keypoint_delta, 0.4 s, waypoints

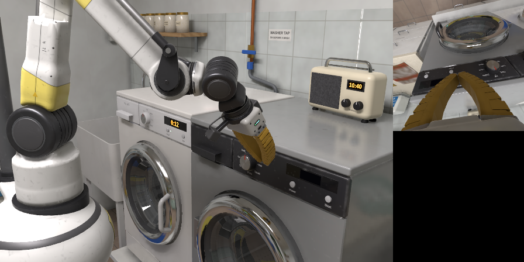R 170 327 878, 46 82 34, -60 0 80, 0. Camera 1459, 0 28 96, 100 0 0

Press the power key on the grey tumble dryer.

R541569495501502496495502503
